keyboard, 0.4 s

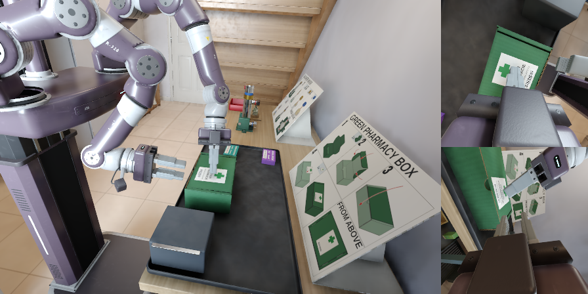R -90 360 511, 99 16 0, 16 -99 1, 29. L 2 379 553, 1 91 -42, -100 0 -4, 0. Base. Camera 475, 3 48 88, 100 -6 0

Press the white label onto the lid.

R> a3 r14 s28 k1 q13 j3 z5 L> a2 f4
